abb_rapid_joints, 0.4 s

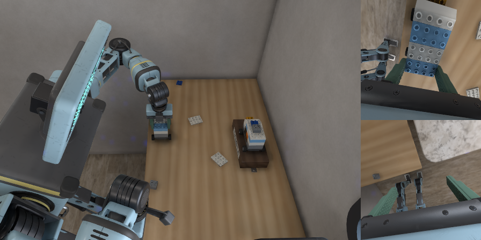R joints 151 52 -92 125 -62 97 -106, 376 -212 294, 0 0 -100, 0 -100 0, 110. L joints 115 79 -91 134 -95 86 -29, 362 336 95, 0 0 -100, 100 10 0, 62. Torso joints 366. Base. Camera 502 -498 1066, -4 67 -74, 100 6 0
T_ROB_R: MoveAbsJ [150.6,51.9,-92.4,124.8,-62.1,96.8,-105.8], vmax, fine, tool0;
T_ROB_R: g_MoveTo 110.0;
T_ROB_L: MoveAbsJ [114.5,78.8,-91.2,133.8,-95.0,85.8,-29.2], vmax, fine, tool0;
T_ROB_L: g_MoveTo 62.5;
Set_torso [365.6];
Set_base [0.0,0.0,0.0];

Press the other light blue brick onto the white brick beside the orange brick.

T_ROB_R: MoveAbsJ [150.7,51.9,-92.3,124.8,-62.0,96.9,-105.8], vmax, fine, tool0;
T_ROB_L: MoveAbsJ [114.4,79.1,-90.9,134.2,-95.0,86.0,-29.2], vmax, fine, tool0;
T_ROB_L: g_MoveTo 76.5;
